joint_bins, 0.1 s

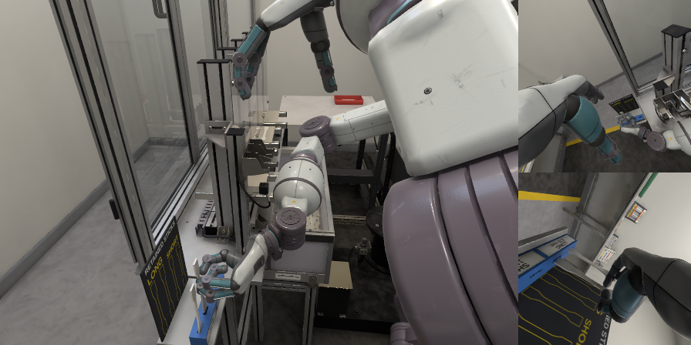R joints 95 0 -101 98 -26 -40 4, 610 449 428, 91 41 -5, -41 91 -7, 0, tips 24 44 134, 27 71 136, 9 55 81. L joints 169 74 -87 133 98 -115 82, 439 335 852, 0 0 -100, -88 -47 0, 119, tips 21 14 152, 30 -130 154, 6 -130 154. Torso joints 427. Base. Camera 252 825 984, 39 -77 -50, -90 -43 -3

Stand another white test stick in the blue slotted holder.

127 128 128 127 127 129 128 0 128 128 128 128 128 128 128 128 128 128 128 128 128 128 128 128 255 128 128 128 128 128 128 128 128 128 128 128 128 128
